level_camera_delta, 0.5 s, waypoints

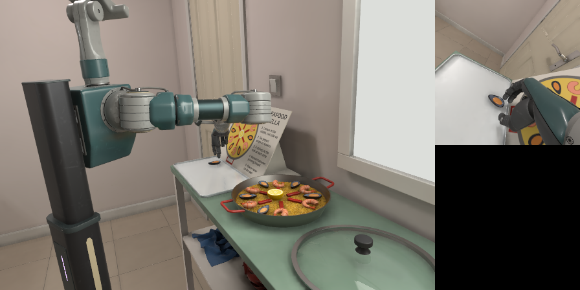R -29 414 1327, -1 100 -1, -17 1 98, 31, tips 15 24 124, 24 69 125, 6 70 126, -10 40 66, -22 39 59. Base. Camera 475, -2 27 96, 100 7 0

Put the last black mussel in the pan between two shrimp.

R498515514501498500499t499500500i500500500r500500500l500500499 B500500500
